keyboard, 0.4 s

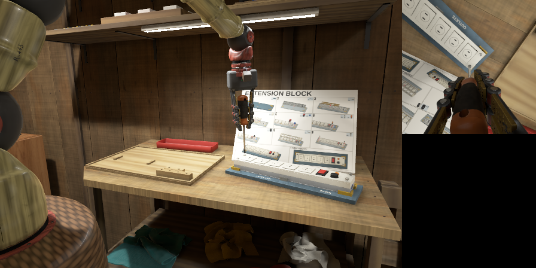R 142 166 915, 6 100 6, -99 7 -9, 27. Base. Camera 1130, 0 21 98, 100 2 0

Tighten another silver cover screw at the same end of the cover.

> a4 f1 s1 k3 q49 l3 x27
